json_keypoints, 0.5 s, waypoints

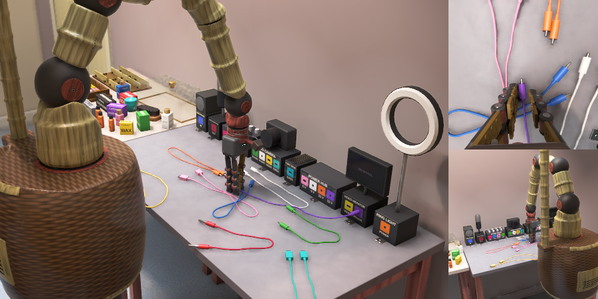R 549 -23 820, -1 0 -100, 98 19 -1, 21. Base. Camera -467 -1245 1697, 56 71 -43, 78 -62 0
{"arm": {"points": [549.9, -23.5, 940.3, 528.7, -27.2, 820.5, 568.8, -19.6, 820.1]}, "base": [0.0, 0.0, 0.000]}

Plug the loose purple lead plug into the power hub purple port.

{"arm": {"points": [549.8, -24.5, 939.3, 528.8, -28.7, 819.5, 568.9, -21.2, 819.1]}, "base": [0.1, 0.0, 0.000]}
